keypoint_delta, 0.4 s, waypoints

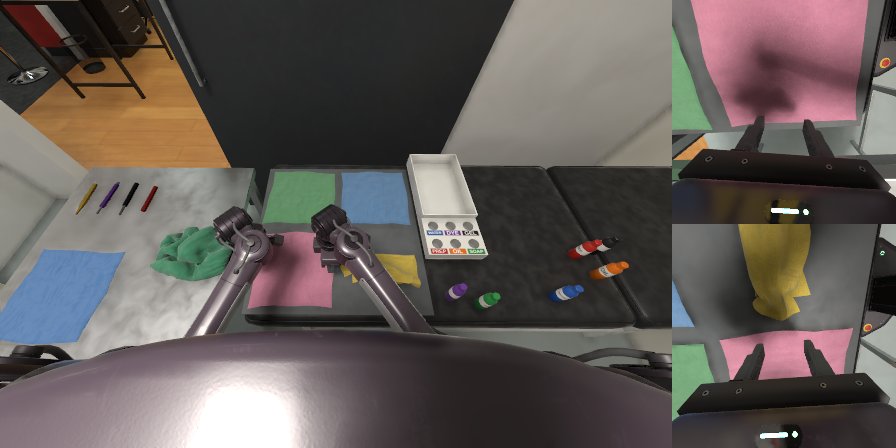R -13 674 290, 1 100 0, -1 0 -100, 56. L -229 669 292, 0 100 6, -18 5 -98, 55. Base. Camera 748, 0 85 52, 100 0 0

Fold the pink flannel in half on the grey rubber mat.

R484509497499500501499500501 L488513499513497484488506487 B500500500
